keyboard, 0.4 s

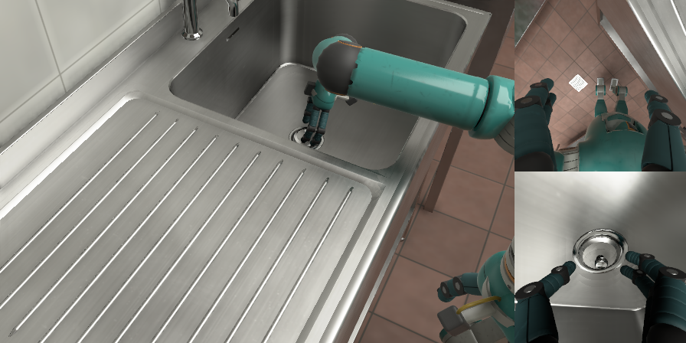R 128 978 1027, -28 96 -10, 2 -10 -99, 68, tips 0 -44 145, 12 43 146, -12 38 147. L 234 557 249, 0 100 0, -28 0 96, 126, tips 0 75 145, 12 -74 147, -12 -74 147. Camera 1007, 0 74 67, 100 0 0

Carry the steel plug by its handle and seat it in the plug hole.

R> r47 z3 thumb 0 12 2 index 0 -2 0
